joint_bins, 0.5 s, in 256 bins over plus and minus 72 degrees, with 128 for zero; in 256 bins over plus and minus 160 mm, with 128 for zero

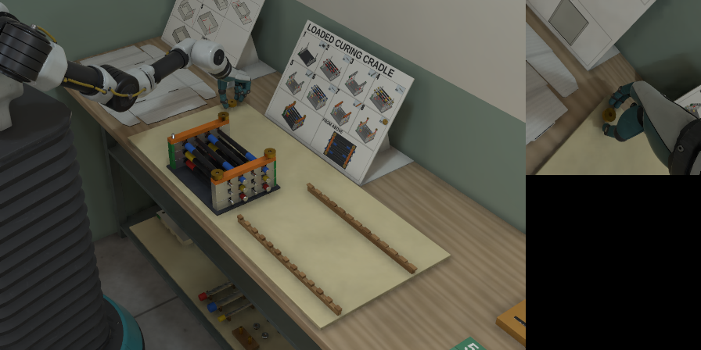R joints 47 -8 45 -10 -54 6, 686 -145 29, 0 0 -100, 100 1 0, 41, tips 15 19 124, 24 75 125, 7 75 125, -10 40 66, -21 39 60. Torso joints 348. Base. Camera -695 -1428 1138, 62 52 -59, 64 -77 0

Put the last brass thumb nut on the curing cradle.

128 128 127 128 129 128 75 128 135 128 128 121 128 128 121 128 128 128 128 128 128 128 128 128 128 128
